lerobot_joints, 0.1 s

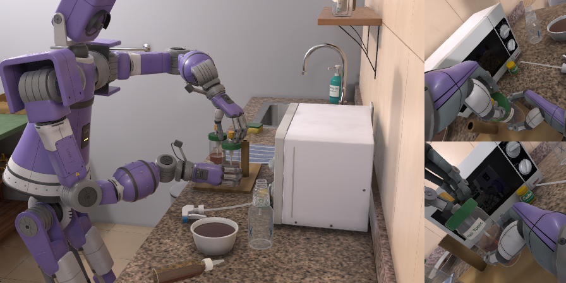R joints 23 -2 -52 91 -60 -40 149, 473 159 61, 58 78 -21, 80 -60 1, 47, tips 16 11 124, 21 72 126, 4 74 125, -13 76 121. L joints 99 59 -87 122 63 -61 44, 462 143 173, 0 -1 -100, -91 42 0, 39, tips 15 -20 124, 21 -74 125, 3 -73 125, -12 -74 122. Torso joints 510. Base. Camera 763 -1443 646, -21 93 -29, 98 21 -1
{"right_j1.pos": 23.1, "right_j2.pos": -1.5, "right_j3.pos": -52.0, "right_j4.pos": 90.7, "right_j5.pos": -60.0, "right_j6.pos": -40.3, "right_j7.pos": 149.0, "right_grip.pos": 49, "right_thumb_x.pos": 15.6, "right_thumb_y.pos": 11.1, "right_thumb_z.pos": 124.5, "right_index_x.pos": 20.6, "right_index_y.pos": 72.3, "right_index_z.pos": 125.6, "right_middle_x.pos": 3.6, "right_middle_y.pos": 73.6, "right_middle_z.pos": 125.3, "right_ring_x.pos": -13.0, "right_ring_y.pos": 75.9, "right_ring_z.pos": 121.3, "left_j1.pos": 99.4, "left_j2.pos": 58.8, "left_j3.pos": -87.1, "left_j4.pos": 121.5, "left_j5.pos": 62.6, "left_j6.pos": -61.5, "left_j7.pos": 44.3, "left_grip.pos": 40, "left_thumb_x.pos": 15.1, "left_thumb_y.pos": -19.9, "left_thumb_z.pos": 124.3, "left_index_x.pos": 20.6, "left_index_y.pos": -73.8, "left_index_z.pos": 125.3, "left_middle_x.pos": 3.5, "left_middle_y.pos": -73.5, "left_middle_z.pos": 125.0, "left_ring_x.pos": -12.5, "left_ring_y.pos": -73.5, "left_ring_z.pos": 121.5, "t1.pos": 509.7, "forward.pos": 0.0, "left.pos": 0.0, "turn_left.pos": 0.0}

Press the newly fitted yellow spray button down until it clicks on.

{"right_j1.pos": 23.1, "right_j2.pos": -1.5, "right_j3.pos": -52.0, "right_j4.pos": 90.7, "right_j5.pos": -59.9, "right_j6.pos": -40.3, "right_j7.pos": 149.0, "right_grip.pos": 33, "right_thumb_x.pos": 16.5, "right_thumb_y.pos": 32.5, "right_thumb_z.pos": 121.6, "right_index_x.pos": 20.3, "right_index_y.pos": 62.1, "right_index_z.pos": 123.6, "right_middle_x.pos": 3.9, "right_middle_y.pos": 67.3, "right_middle_z.pos": 123.8, "right_ring_x.pos": -12.8, "right_ring_y.pos": 73.7, "right_ring_z.pos": 120.9, "left_j1.pos": 99.5, "left_j2.pos": 58.7, "left_j3.pos": -87.0, "left_j4.pos": 121.8, "left_j5.pos": 62.7, "left_j6.pos": -61.9, "left_j7.pos": 44.6, "left_grip.pos": 41, "left_thumb_x.pos": 15.4, "left_thumb_y.pos": -19.9, "left_thumb_z.pos": 124.4, "left_index_x.pos": 20.5, "left_index_y.pos": -74.2, "left_index_z.pos": 125.4, "left_middle_x.pos": 3.6, "left_middle_y.pos": -74.3, "left_middle_z.pos": 125.1, "left_ring_x.pos": -12.2, "left_ring_y.pos": -74.2, "left_ring_z.pos": 121.7, "t1.pos": 509.8, "forward.pos": 0.0, "left.pos": -0.1, "turn_left.pos": 0.0}
